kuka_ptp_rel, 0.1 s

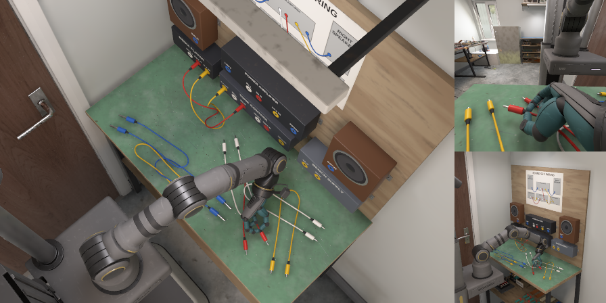R joints 13 58 5 67 149 -101 32, 428 -192 36, -17 -66 -73, -95 31 -6, 0, tips 14 30 91, 16 43 92, 6 38 53. Torso joints 538. Base. Camera 91 -425 1593, 26 28 -92, 74 -68 0

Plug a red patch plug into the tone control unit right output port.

PTP_REL {A1 -0.18, A2 -0.36, A3 0.06, A4 0.59, A5 -0.37, A6 0.37, A7 -0.24}
